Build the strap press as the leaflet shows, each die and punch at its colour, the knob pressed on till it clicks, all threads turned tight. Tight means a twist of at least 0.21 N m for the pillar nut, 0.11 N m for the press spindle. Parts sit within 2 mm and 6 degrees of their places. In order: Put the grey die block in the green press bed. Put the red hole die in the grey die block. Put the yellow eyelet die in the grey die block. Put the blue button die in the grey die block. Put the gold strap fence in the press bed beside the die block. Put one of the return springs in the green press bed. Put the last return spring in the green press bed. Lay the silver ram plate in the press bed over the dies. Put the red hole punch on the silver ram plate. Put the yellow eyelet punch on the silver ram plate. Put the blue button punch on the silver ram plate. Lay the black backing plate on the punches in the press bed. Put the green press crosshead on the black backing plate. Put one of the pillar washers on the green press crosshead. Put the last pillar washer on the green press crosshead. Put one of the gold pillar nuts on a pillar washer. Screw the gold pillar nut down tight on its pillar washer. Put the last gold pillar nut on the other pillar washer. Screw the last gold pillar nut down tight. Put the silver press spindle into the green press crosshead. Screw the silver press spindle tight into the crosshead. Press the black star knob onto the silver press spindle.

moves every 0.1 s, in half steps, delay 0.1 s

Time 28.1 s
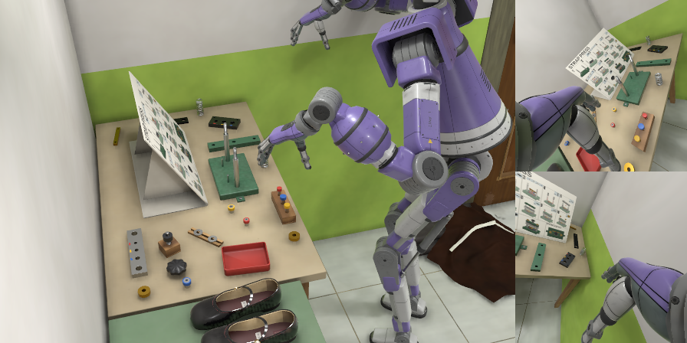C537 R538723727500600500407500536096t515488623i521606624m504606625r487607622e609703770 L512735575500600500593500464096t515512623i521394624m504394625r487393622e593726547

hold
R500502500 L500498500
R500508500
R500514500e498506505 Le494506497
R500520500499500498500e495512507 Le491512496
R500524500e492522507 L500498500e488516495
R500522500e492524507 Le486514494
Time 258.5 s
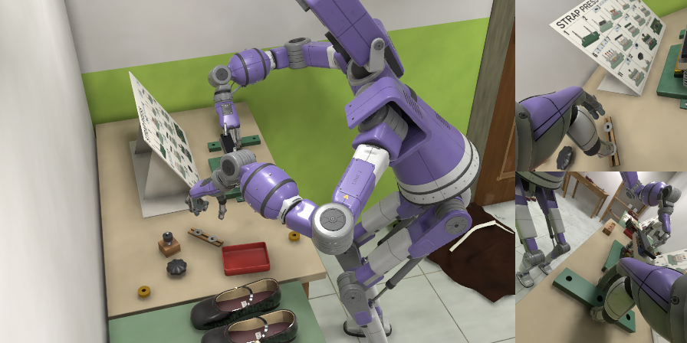C537 R471786679500600500524500403031t515523624i524569625m507569625r490540561e529731729 L460771568501600500593500464053t515487624i524420625m506419625r490459566e536735508

R501408490500508500500
R499392482501516502500r500501497
R500396475500526500500e502460512
R500404466498534501500e501462511
R502420462500536500500r500501499e502470508
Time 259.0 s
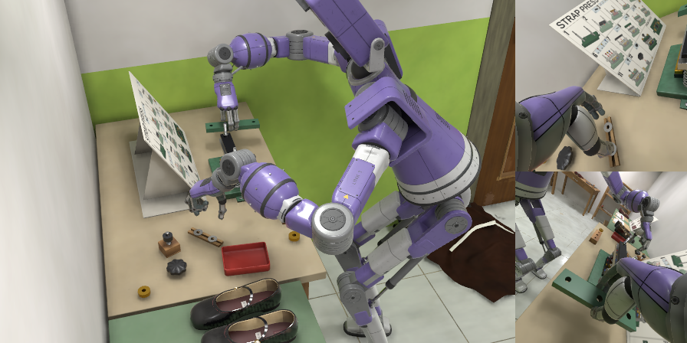C537 R471762675500600501509501400030t515523624i524569625m507569625r490541557e530722732 L460771568501600500593500464053t515487624i524420625m506419625r490459566e536735508

R501434461500536500500e500478504
R501446463497536499500e499480503
R500454462497538499500t503525492r500501499e503480505
R500458462500538500500
R501464461500538500500
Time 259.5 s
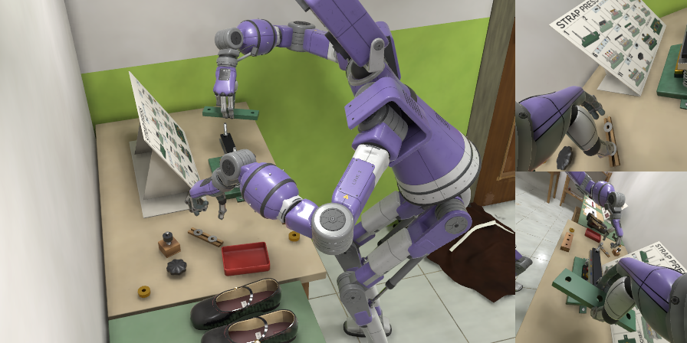C537 R471748665500600500475500403030t515523624i524569625m507569625r490542556e529717733 L460771568501600500593500464053t515487624i524420625m506419625r490459566e536735508

R501466461498538501500
R502472462498538501500
R502474462500536500500
R501478461500536500500
R501480463500536500500
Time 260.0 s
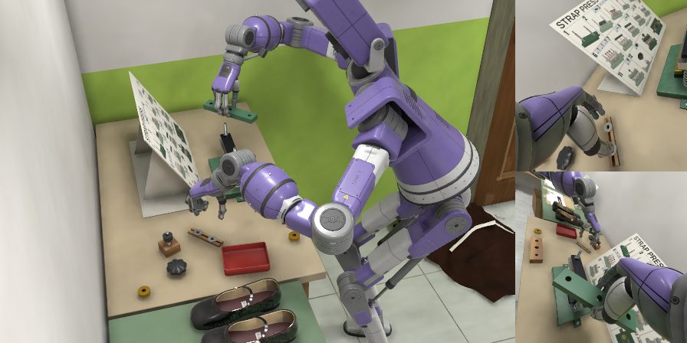C537 R472741654500600500444500417030t516524624i524569625m507569625r490543556e526714731 L460771568501600500593500464053t515487624i524420625m506419625r490459566e536735508

R501484463500538500500
R502486462500538500500
R501490461497536499500
R501492461498536501500e470482470
R501496463500536500500
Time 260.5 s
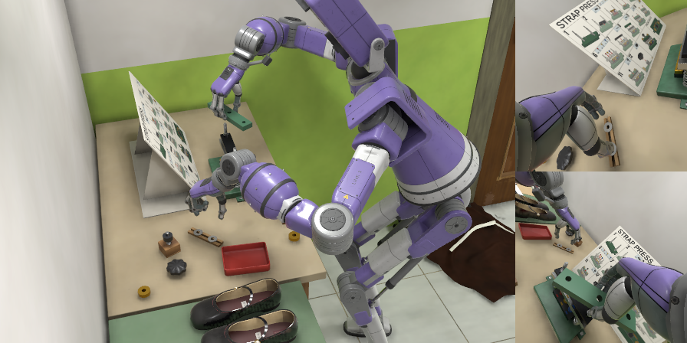C537 R471738644501600500420500441030t516524624i524569625m507569625r490543556e519711725 L460771568501600500593500464053t515487624i524420625m506419625r490459566e536735508

R502498462500538500500
R502508462500536500500
R502512465498534501500
R501522472500526500500
R502526483500518500500
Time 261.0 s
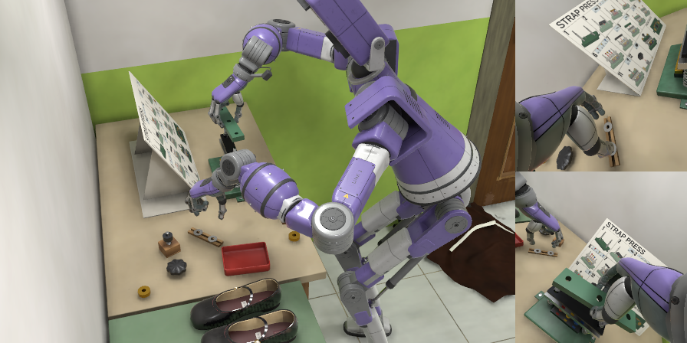C537 R472740635500600499406500467030t516524624i524569625m507569625r490543556e511710716 L460771568501600500593499464053t515487624i524420625m506419625r490459566e536734508

R502516492
R501502497
hold
hold
hold
hold
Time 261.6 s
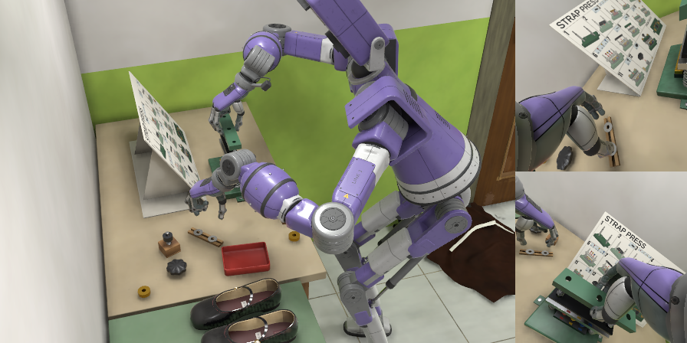C537 R472745633500600499403500475030t516524624i524569625m507569625r490543556e509712713 L460771568501600500593500464053t515487624i524420625m506419625r490459566e536734508

hold
R502498504497500499500
R502502504496500497500
R502506504
R501506502
R500504500
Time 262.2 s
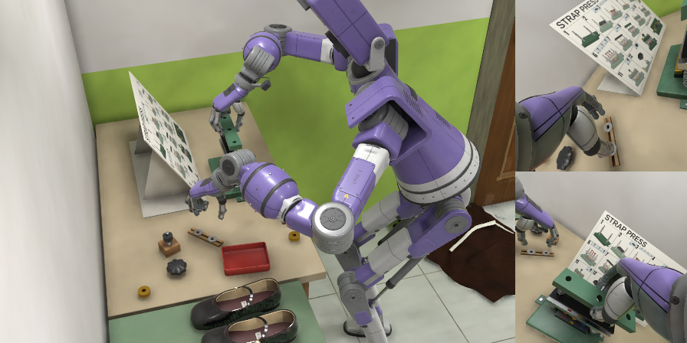C537 R472746633501600498403501475030t516524624i524569625m507569625r490543556e510713714 L460771568501600500593500464053t515487624i524420625m506419625r490459566e536734508

R499500498
hold
R502496499
R503496501
hold
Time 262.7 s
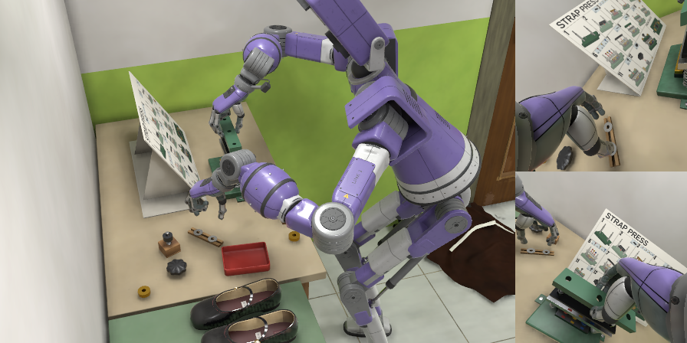C537 R472747633501600498403501475030t516524624i524569625m507569625r490543556e510713714 L460771568501600500593500464053t515487624i524420625m506419625r490459566e536734508

R501496502
R499498503
R498498501
R500498500
hold
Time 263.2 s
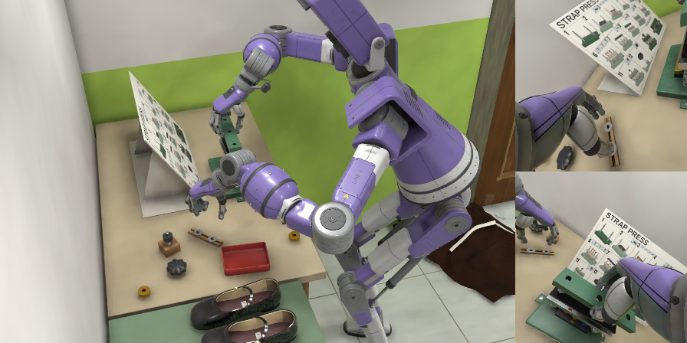C537 R472747633501600498403501475030t516524624i524569625m507569625r490543556e510714714 L460771568501600500593500464053t515487624i524420625m506419625r490459566e536734508

hold
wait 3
R500510500
R500524500t501525492i498486496e502508504
R502530499e502512504
R502526499e502514504
